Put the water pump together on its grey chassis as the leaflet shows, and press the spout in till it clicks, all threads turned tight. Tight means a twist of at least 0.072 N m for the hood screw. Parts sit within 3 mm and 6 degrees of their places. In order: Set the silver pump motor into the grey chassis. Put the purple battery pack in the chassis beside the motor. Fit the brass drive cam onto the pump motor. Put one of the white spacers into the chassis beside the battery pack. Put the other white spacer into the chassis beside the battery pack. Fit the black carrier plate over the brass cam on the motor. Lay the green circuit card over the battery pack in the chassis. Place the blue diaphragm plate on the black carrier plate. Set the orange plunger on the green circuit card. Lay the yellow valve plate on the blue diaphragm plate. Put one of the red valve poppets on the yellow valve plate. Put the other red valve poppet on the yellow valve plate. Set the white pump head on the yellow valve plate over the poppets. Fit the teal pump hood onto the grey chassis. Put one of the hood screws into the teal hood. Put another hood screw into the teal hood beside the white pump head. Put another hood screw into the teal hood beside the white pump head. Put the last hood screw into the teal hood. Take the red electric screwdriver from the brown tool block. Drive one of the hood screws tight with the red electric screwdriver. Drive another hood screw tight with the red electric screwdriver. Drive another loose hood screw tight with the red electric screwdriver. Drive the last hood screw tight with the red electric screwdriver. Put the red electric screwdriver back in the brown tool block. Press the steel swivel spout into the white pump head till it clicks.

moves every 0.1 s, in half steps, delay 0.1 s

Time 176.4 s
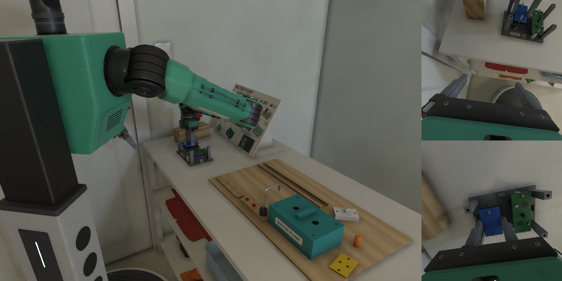C523 R469636561501600500545500411043e527576489 L405629547547585524546500411110e301619496

R499508497
R501510498
hold
hold
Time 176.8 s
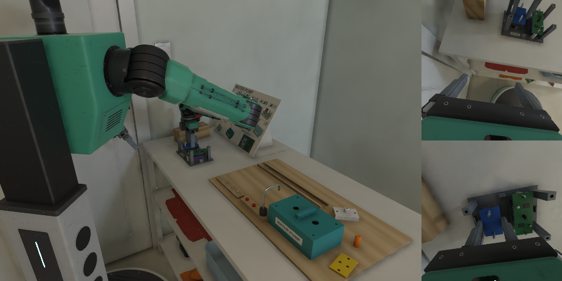C523 R469638561501600500545500411043e526577489 L405629547547585524546500411110e301619496

hold
R498504499502500501510
R498504499502500501506
hold
hold
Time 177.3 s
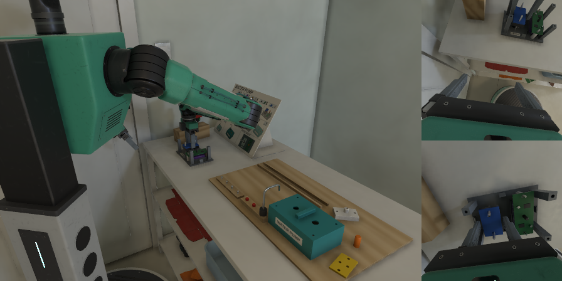C523 R469639561500600501545500411051e526577488 L405629547547585524546500411110e301619496

R499484497
R499466497
R514448482
R536440452500504500500
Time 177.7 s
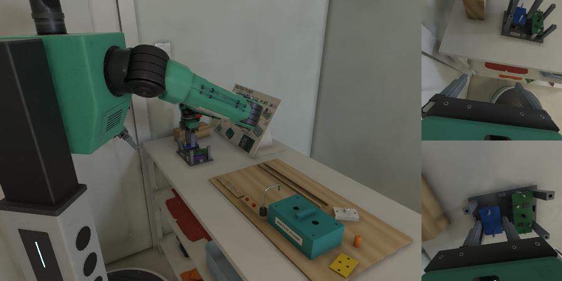C523 R469636561500600501545501411049e527576488 L405629547547585524546500411110e301619496

R560450422500506500500
R577470398498510499500
R586488389498512499481
R587494385499514502500
